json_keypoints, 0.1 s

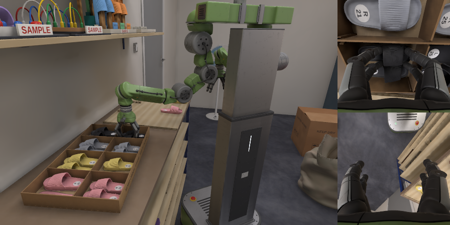R 355 -155 163, 0 0 -100, 0 100 0, 126, tips 18 -74 147, 18 74 147, -18 74 147, -18 -74 147. L 102 585 36, 0 0 -100, 48 88 0, 47, tips 18 31 146, 18 -31 146, -18 -33 146, -18 31 146. Base. Camera -937 809 575, 85 -38 -36, -40 -92 1
{"right": {"points": [355.2, -154.8, 283.0, 355.0, -228.0, 163.0, 355.0, -81.9, 162.9], "thumb": [18.4, -73.8, 146.7], "index": [18.4, 73.7, 146.7], "middle": [-18.4, 73.7, 146.7], "ring": [-18.4, -73.6, 146.7]}, "left": {"points": [101.7, 585.2, 156.3, 117.5, 614.5, 36.2, 85.7, 555.8, 36.3], "thumb": [18.5, 31.3, 146.2], "index": [18.4, -31.4, 146.3], "middle": [-18.4, -33.2, 146.3], "ring": [-18.4, 31.2, 146.3]}, "base": [0.0, 0.0, 0.000]}

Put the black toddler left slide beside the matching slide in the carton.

{"right": {"points": [355.2, -154.6, 283.0, 355.1, -227.8, 163.1, 355.1, -81.7, 162.9]}, "left": {"points": [101.7, 585.2, 166.5, 117.5, 614.6, 46.5, 85.6, 555.7, 46.6], "thumb": [18.5, 31.4, 146.2], "index": [18.4, -31.1, 146.3], "middle": [-18.4, -32.0, 146.3], "ring": [-18.4, 31.8, 146.4]}}
